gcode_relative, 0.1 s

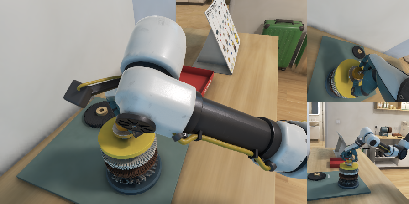R 570 -356 950, 1 1 -100, 61 -79 -1, 27, tips 16 18 107, 16 76 108, 6 44 74, -10 40 66, -22 39 59. Base. Camera 484 -56 1250, 6 -78 -62, -100 -2 -6

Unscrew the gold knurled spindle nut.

G91 G1 X-0.2 Y0.1 Z-0.3 A-0.1 B0.2 C-11.7 S26.9
